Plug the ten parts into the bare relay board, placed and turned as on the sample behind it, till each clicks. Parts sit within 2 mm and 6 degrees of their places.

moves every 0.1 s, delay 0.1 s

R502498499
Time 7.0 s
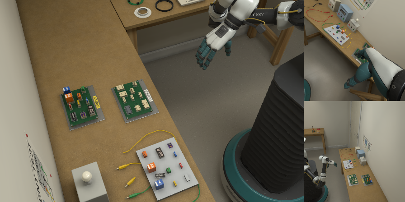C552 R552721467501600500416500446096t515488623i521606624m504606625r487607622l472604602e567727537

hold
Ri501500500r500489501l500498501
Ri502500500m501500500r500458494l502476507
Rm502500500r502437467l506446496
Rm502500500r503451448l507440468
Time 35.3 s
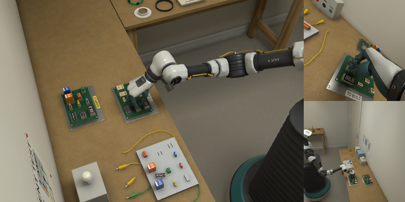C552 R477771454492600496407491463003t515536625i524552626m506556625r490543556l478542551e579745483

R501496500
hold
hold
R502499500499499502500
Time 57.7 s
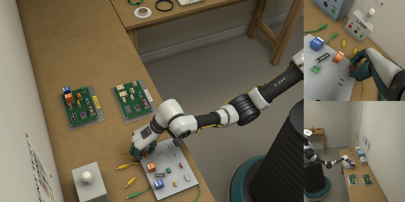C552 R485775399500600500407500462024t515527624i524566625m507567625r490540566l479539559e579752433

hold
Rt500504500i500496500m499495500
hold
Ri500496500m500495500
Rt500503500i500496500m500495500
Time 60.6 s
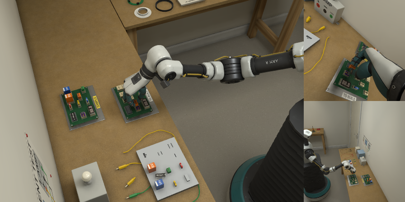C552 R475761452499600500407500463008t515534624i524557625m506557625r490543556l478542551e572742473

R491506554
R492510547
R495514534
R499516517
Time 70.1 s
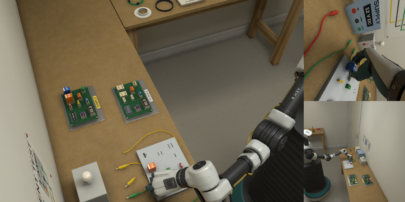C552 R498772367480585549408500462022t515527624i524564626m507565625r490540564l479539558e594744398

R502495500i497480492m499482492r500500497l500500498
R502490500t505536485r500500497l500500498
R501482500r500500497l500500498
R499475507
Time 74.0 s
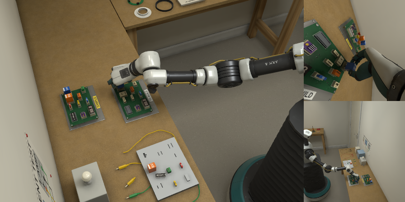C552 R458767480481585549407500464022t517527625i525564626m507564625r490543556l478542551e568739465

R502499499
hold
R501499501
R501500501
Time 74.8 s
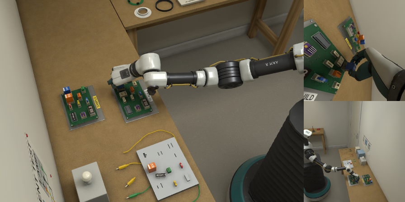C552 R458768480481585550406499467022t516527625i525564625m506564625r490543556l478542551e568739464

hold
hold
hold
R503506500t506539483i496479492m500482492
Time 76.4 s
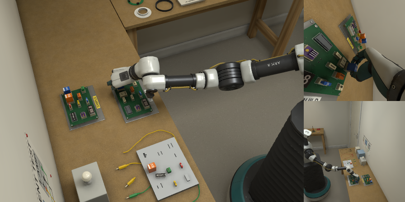C552 R458771479483585550404499471021t510527624i523562625m504564624r490543556l478542551e566737461

R504507501500497498500
R504503501500497499500
R503500501500497500500
R503499500
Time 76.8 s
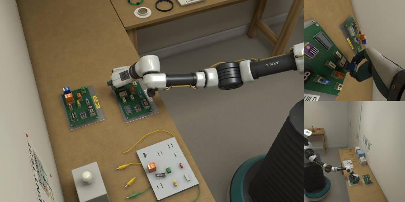C552 R458770479481585550406498467022t512527624i523563625m504564624r490543556l478542551e567739463

R503500500500499499500
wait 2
R503499500t504530489i498484495m501486495
Rt501511498i499494499m500495499
R502498500t500499500i500501500m500501500
Rt500497500i500503500m499503500
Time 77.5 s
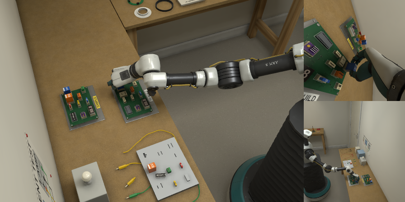C552 R458770480481585549406499466023t513527624i523564626m505565625r490543556l478542551e568739464

R503497501t500495499i500505499m499505499
R503495500t501492500i500510500m500510500r500499502l501498503
R502486499t502495500i500507499m501508500r500498506l501497504
R503479496500498500500i500504500m502503501r500499504l500499503
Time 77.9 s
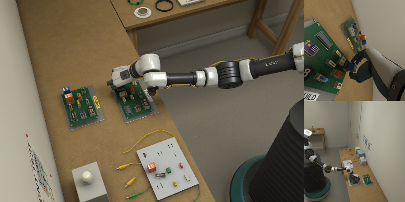C552 R458770480481585549406499466035t513521624i523570625m504571625r490543557l478542552e568740465

R509476483499495498500t501501500l500499502
R516479468498492496500r500500502l500500502
R520484455497488495500
R522489451496485494500r500500502l500500502
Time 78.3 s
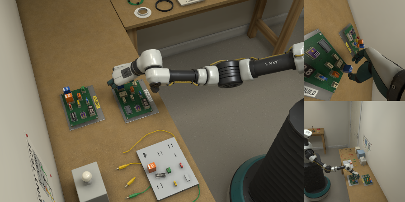C552 R461762473480586547409501460040t514519624i523574625m506574626r490541561l478540555e568740465

R522494451495484493500r500500502
R522496452495483493500r500500502l500500502
R521497455495483493500r500500502l501500502
R519497457496483493500
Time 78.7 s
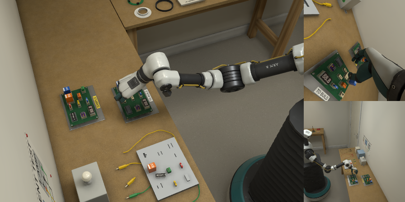C552 R469759453478590537420506440040t515520624i523574625m506574626r490541564l478540558e570743462

R518497459496483493500r500499501
R518498459495482493500r500499501
R518498460495482492500
R517498461495483492500
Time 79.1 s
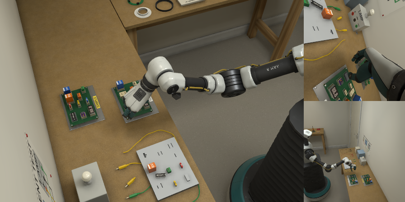C552 R476759435479594527438508422040t515520624i523574625m506574626r490540566l479540559e570744457

R517498461495483493500
R517498461496483493500
R517497460496483493500
R518498458495483493500
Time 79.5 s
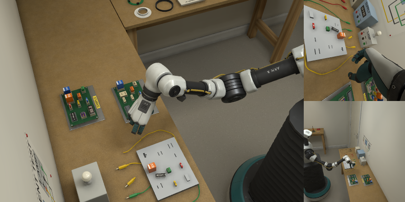C552 R483759419484597516460509409040t515520624i523574625m506574626r490540566l479540559e568742450

R519499457495484493500
R520499455496483493500
R521500451496483493500
R521502450496484494500
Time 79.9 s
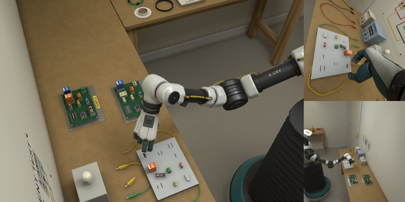C552 R490759400491599507484505401040t515520624i523574625m506574626r490540566l479540559e567738439

R520506454496487495500
R517508461497490496500
R512512474498493497500
R507512486
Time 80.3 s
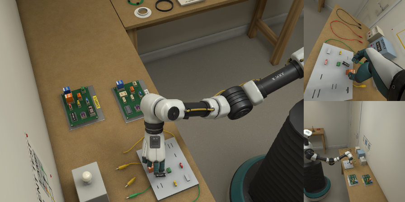C552 R498762381498600501504501400040t515520624i523574625m506574626r490540566l479540559e568735427

R504508495500499499500
R502502499
hold
hold
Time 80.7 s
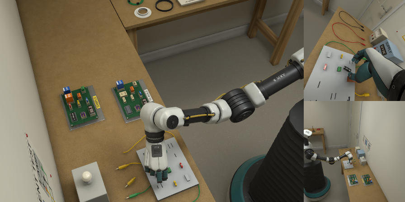C552 R500766377500600500507500400040t515520624i523574625m506574626r490540566l479540559e568734425

R502503500499500501500t500504500i501495500m500494500
R502509501
R502514501t500504500i500495500m500494500
R502515501t500504500i500496500
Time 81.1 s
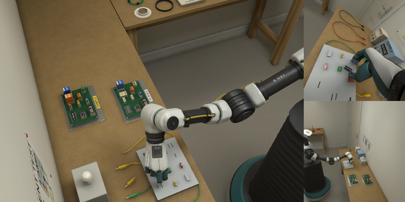C552 R500769378500600499507499400032t515523624i524570625m506569626r490540566l479540559e569736425

R502513500
R502511500i500498500m500498499
R502507499t501511498i499494499m500494498r500500498l500500499
R502503500t500503499i500498499m500498499r499500500l500499500
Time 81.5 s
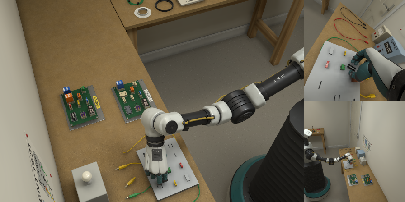C552 R500775378500600499507499400025t515526624i524566625m506566625r490540566l479540559e570737426

R501499500t500499501i500501500m500502501r500500501
Rr500500501
Rt500497501
R502499500t500498500i500501500
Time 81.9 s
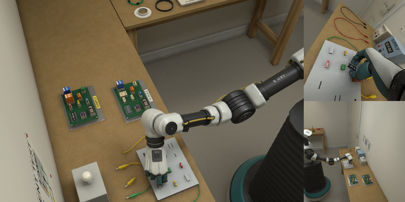C552 R500775378500600499507499400023t515528624i524566625m506566626r490540566l479539559e570737426

Rt500505500i500496500m500494500
hold
R502500500i500495500m500494500
Rt500505500i500495500m500494500
Rt500505500i500495500m500494500
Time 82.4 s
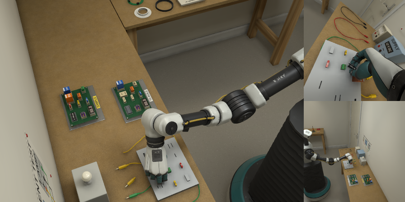C552 R500775378500600499507499400014t515532625i524561625m506560626r490540566l479539559e570737426

Rt500504500i500495500m500497500
Rt500505499i500499500m500498499
Rt501509497i499498499m500496498r500500498l500501499
Rt501510497r500500497l501500497
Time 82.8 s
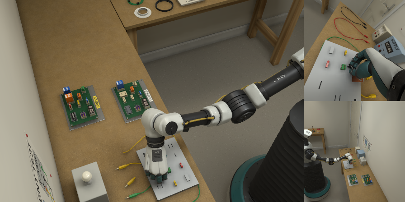C552 R500775378499600499507499400011t515532625i524558626m506557626r490540566l479539559e570737425

R502498499i499497499m500496498r500500497l501500497
R502495499r500500497l501501497
R502486500r500500497l500500498
R501477502t500510497i500496498m499495497r500500497l500500498
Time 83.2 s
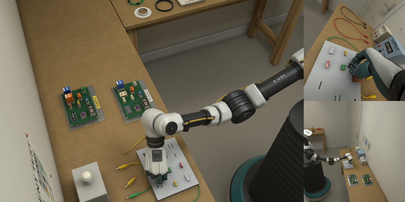C552 R500775378500600499507500400010t515533625i523559626m507557626r490540562l479540556e570737425

R496471512500505500500r500500497l500501498
R491471525500510500500
R485478536500514500500m500495498r500501498l500501498
R483487541500517500500
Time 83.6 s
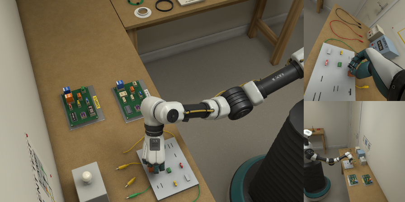C552 R497764384499600499498499400009t515534625i524558625m506557625r490540559l479541553e568737429

R483494541500519500500
R485495538500519500500t501508497m500496498r500501499l500501499
R486497536500519500500
R487497534500519501500
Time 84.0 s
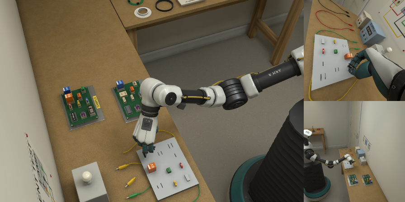C552 R490762401500600499472499404009t515534624i524558625m507557625r490541557l478541552e567739441

R487498534500520501500r499501500
R487498533500520500500
R487498533500519500500
R487498532500519500500
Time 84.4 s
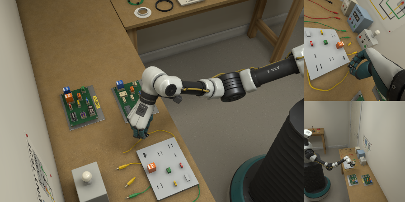C552 R484762415500600499446499416009t515534624i524558625m507557625r490542557l478542551e568741451

R487498532500519500500
R487499533501519501500
R486500536501519501500
R485501537500519500500
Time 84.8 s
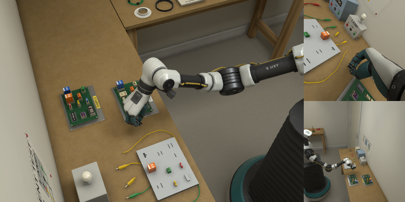C552 R477762429499600500425499433009t515534624i524558625m507557625r490542557l478542551e568741458

R484502540500519500500
R483504541500519501500
R485512538501516501500
R489520530501512500500
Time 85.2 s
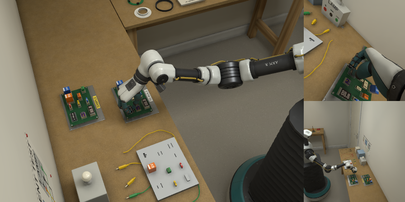C552 R470764446499600499410499456009t515534624i524558625m507557625r490542557l478542551e568739464

R494522517501507500500
R499519506
R502511500
hold
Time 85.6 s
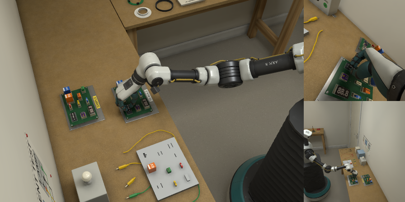C552 R467773452500600500407500464009t515534624i524558625m507557625r490542557l478542551e568740466

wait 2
Rt501508498m499497499r500500501l501499501
hold
R501498499500498500500
R499497498500495500500
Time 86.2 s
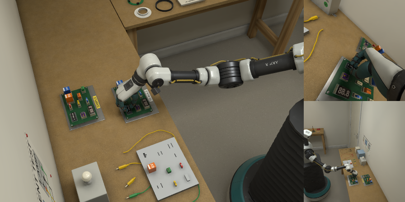C552 R468774452499600501407500463009t515534624i524558625m506557625r490542558l479541552e569740466

R499498498501494500500
hold
R502499500
R502499500
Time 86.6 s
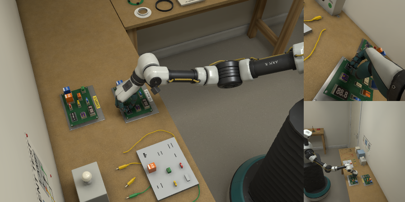C552 R467774451500600501409500458008t515534624i524558625m506556625r490542558l479541552e567738464

R501500500
hold
R502500499
hold
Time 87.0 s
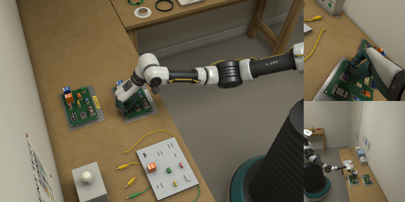C552 R467774451499600501409500458008t515534624i524557625m506556625r490542558l479541552e567738464

hold
R501499500t500506499i499498500m500498500
Rt500502500i500499500m500499500
R502498500t500499500i500501500m500501500
R502497500t500498500i500504500m500504500
Rt500496500i500506500m500506500
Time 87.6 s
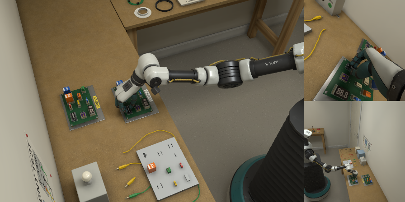C552 R467774451499600501409500458010t515532625i524558625m506556625r490542558l479541552e567739464

R502495500i500504500
R502492500m500505500r500499502l500499501
R502490500i500501500r500500503l500500503
R501492499i500502500r500500504l500499503
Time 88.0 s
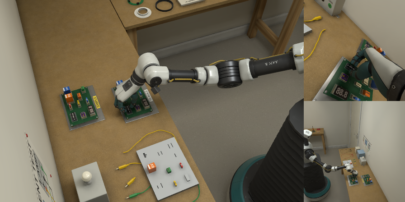C552 R467773452499600501409500458019t515528625i524563625m506563625r490542559l479540553e567738465

R502495499r500500504
Rr500500502l500500502
Rr500500502l500500502
Rt500507499i500497500m500495500r500499503l501499504
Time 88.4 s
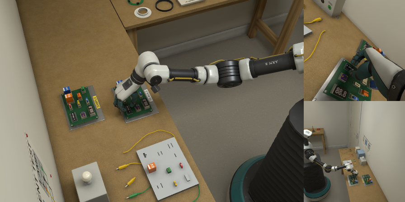C552 R467771451499600501409500458022t515528625i524565625m506565625r490541563l478540556e567738465

R503498500500501500500l501499503
R505498501499502500500t500506500i500497501m500495500
R506498501499503500500t500504500i500497500m500495500
R506498501499503500500t500503500i500495500
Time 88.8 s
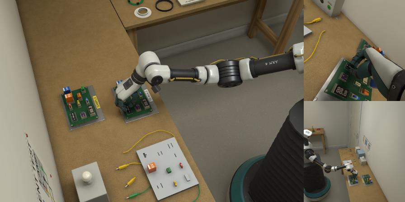C552 R468772452500600501409500460011t515535624i524562626m506559625r490540566l479539560e568739466

R505498501499503500500t500500499i500498500m501500500
R505499501t501509497i499496499m500496498r500500499l500500499
R504499501500502500500t500501500i500497500m500499500r500499500l500501500
R503501500t501508497i499495498m500495498r500500499l500500499
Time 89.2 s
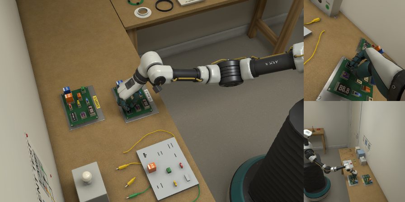C552 R469772452500600499407500463001t516540623i523557625m506555624r490540566l479539559e569740468

R502503500500500499500t502517493i498491496m499491496r500500497l501500498
R502504499t499496502i500502501m500501501r500500501l501500500
R502504499500500499500t499495502i501502501m500502501r500500499l500500499
R502507500t500497501i501501501r500501498l500501499
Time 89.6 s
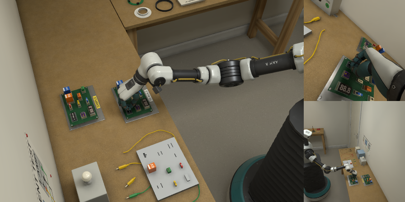C552 R469773452501600500407500463000t515542623i523553624m506553624r490540565l479539558e569741468

R502510500501500498500t500497501i501503502m501504502r500500501l500500501
R503512500i501504502r500500502
R503515500i501506503m501505503
R504518500500500497500i502507503m501506503
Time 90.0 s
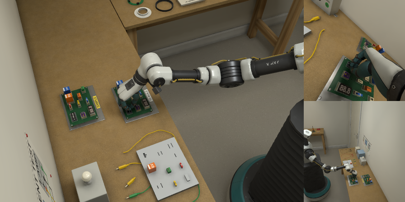C552 R469773452500600500407500464000t515538624i523551624m506553624r490540566l479539559e569740466

R504520500500500496500i502508503
R504522500i502510503m500507503
R504519500i502511503m500508503
R504514500501499497500i503512504m500509504
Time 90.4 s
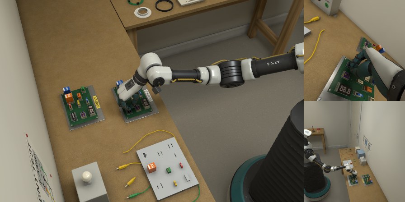C552 R469773452501600499407500464000t515538624i523551623m506552623r490540566l479539559e568740466

R504509500501500498500i503513504
R503505500501500499500i503513505m501509505
R503501499500500500500i503513504
R502498499500500501500i503513504m501508504
